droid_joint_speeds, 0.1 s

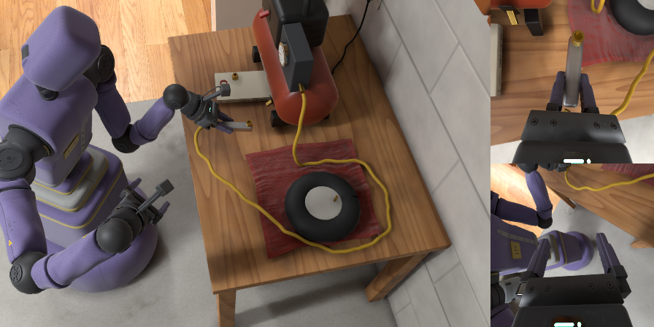R joints 88 51 -42 98 -56 90 -14, 392 -98 274, -10 79 -60, 91 -18 -38, 68. L joints 31 -14 15 136 -18 -96 172, 430 235 117, 70 27 -66, 37 -93 1, 21. Torso joints 112. Camera 732 -472 1232, -17 48 -86, 92 38 3

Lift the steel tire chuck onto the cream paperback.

[0.00, 0.00, 0.00, 0.00, 0.00, 0.00, 0.00, 0.00, -0.08, 0.01, 0.68, 0.20, -0.01, 0.07, -0.02, 1.00, 0.000]
